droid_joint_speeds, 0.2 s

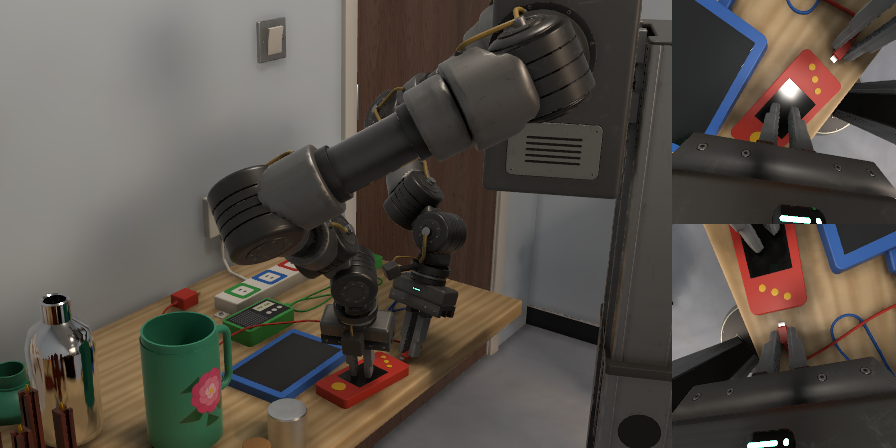R joints 49 22 -118 116 -32 -59 -84, 253 -65 23, 18 29 -94, 85 -53 0, 12. L joints 63 15 -121 106 -36 -32 74, 319 37 32, 0 -32 -95, -100 3 -1, 14. Torso joints 881. Base. Camera 61 1353 811, 21 -91 -36, -97 -22 0

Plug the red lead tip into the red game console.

[-0.02, 0.05, -0.04, 0.03, 0.11, -0.02, -0.10, 1.00, 0.00, 0.00, 0.00, 0.00, 0.00, 0.00, 0.00, 0.87, 0.000, 0.000, 0.000, 0.00]
